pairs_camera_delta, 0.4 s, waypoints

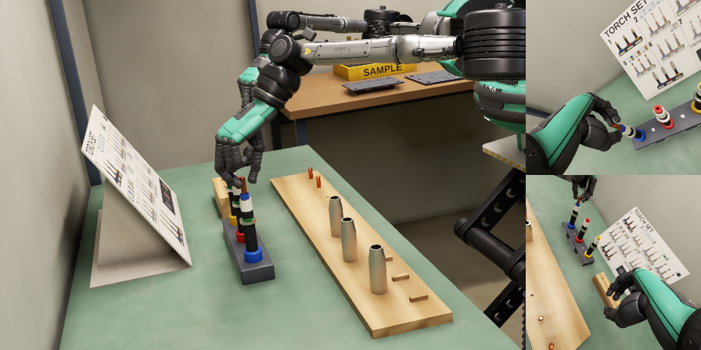R 4 -141 1448, 12 94 33, -74 31 -60, 17, tips 15 31 124, 24 63 126, 6 63 125, -10 40 66, -21 39 59. L -33 5 1081, 13 94 32, 95 -20 22, 12, tips 15 -33 124, 24 -60 125, 6 -60 125, -10 -40 66, -21 -39 60. Base. Camera 519, -12 -94 -32

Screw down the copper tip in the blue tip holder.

R: position x=+0 y=+0 z=+0 grip=-1 thumb thumb_x=+0 thumb_y=+0 thumb_z=+0 index index_x=+0 index_y=+1 index_z=+0 middle middle_x=+0 middle_y=+0 middle_z=+0 ring ring_x=+0 ring_y=+0 ring_z=-1 little little_x=+1 little_y=+0 little_z=+0 | L: position x=-2 y=-1 z=+1 rotation rx=-6.5 ry=-45.2 rz=-15.5 grip=-5 thumb thumb_x=+0 thumb_y=-4 thumb_z=+0 index index_x=+0 index_y=+3 index_z=+0 middle middle_x=+0 middle_y=+4 middle_z=+0 ring ring_x=+0 ring_y=+0 ring_z=+0 little little_x=+0 little_y=+0 little_z=+0 | base forward=+0 left=+0 turn_left=+0.0
